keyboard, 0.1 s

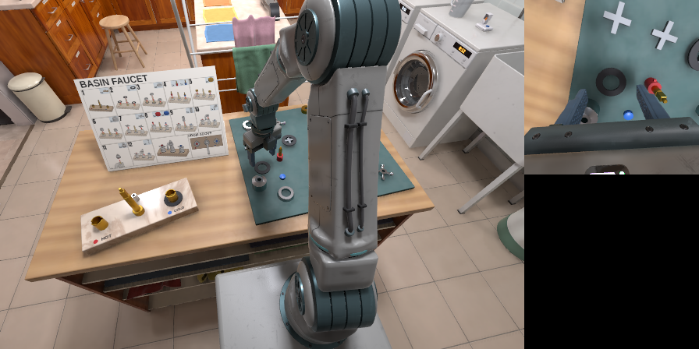R 1 613 526, 0 100 0, 80 0 60, 72. Base. Camera 682, 0 80 59, 100 0 0

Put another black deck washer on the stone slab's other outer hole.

> f3 s1
